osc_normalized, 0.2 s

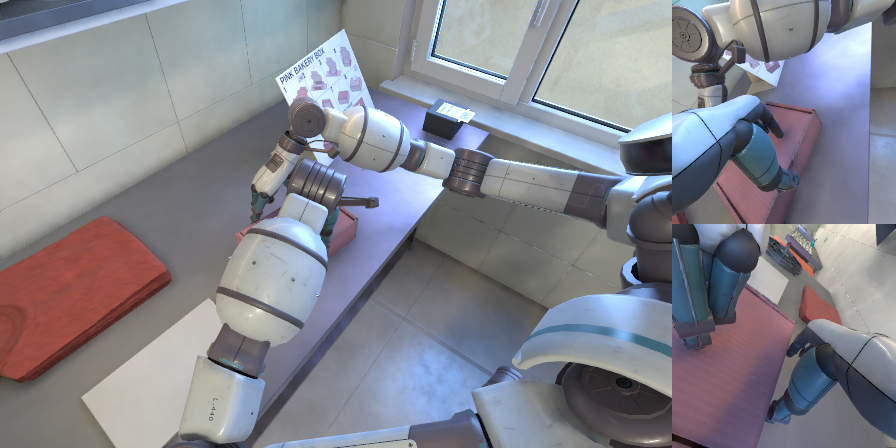R 817 129 53, 8 1 -100, -1 100 1, 67, tips 21 -2 154, 21 118 155, 9 54 93. L 650 112 96, -4 4 -100, -78 62 6, 44, tips 22 -14 153, 21 -104 155, 9 -54 93. Camera 237 505 738, 47 -49 -73, -69 -72 4

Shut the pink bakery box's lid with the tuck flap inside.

[0.000, 0.002, 0.006, 0.000, 0.000, 0.000, -0.12, 0.000, 0.000, 0.000, 0.000, 0.000, 0.000, 0.000, 0.000, 0.000, -0.001, 0.002, 0.003, 0.000, 0.000, 0.000, 0.25, 0.000, 0.000, 0.000, 0.000, 0.006, 0.000, 0.000, 0.000, 0.000]
